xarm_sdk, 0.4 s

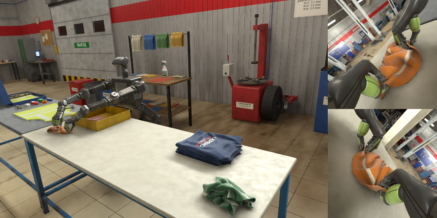R 750 -126 18, 19 1 -98, 78 60 16, 0, tips 17 41 123, 22 58 126, 5 56 125, -13 52 122, -27 54 110. L 762 42 22, 22 -14 -97, -81 53 -26, 2, tips 15 -33 124, 21 -49 125, 9 -51 127, -12 -47 122, -27 -49 109. Base. Camera 1745 1848 729, -75 -60 -29, -61 79 -6
right.set_servo_cartesian([750.4, -126.5, 17.8, 170.9, 6.4, 126.7])
right.set_gripper_position(2)
right.move_thumb(16.5, 41.4, 122.9)
right.move_index(22.3, 57.8, 125.6)
right.move_middle(4.6, 55.5, 124.6)
right.move_ring(-12.8, 51.8, 121.9)
right.move_little(-27.2, 53.5, 109.6)
left.set_servo_cartesian([762.2, 42.2, 21.6, -165.0, 0.2, -123.2])
left.set_gripper_position(14)
left.move_thumb(15.3, -33.4, 124.1)
left.move_index(21.5, -49.1, 125.3)
left.move_middle(8.7, -50.8, 126.6)
left.move_ring(-12.3, -47.1, 121.8)
left.move_little(-27.2, -49.1, 108.9)
base.move(0.0, 0.0, 0.0)

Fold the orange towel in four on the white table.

right.set_servo_cartesian([744.7, -128.4, 35.2, 168.7, 4.7, 124.2])
right.set_gripper_position(0)
right.move_thumb(18.4, 64.8, 112.0)
right.move_index(20.1, 42.4, 119.4)
right.move_middle(4.2, 48.2, 121.2)
right.move_ring(-12.8, 50.2, 122.0)
right.move_little(-27.2, 52.0, 109.6)
left.set_servo_cartesian([757.4, 48.2, 34.0, -164.2, 0.2, -121.8])
left.set_gripper_position(0)
left.move_thumb(19.2, -69.4, 106.3)
left.move_index(18.3, -27.7, 114.7)
left.move_middle(4.7, -38.1, 120.0)
left.move_ring(-12.3, -47.6, 121.7)
left.move_little(-27.2, -49.0, 108.9)
base.move(0.0, 0.1, 0.0)
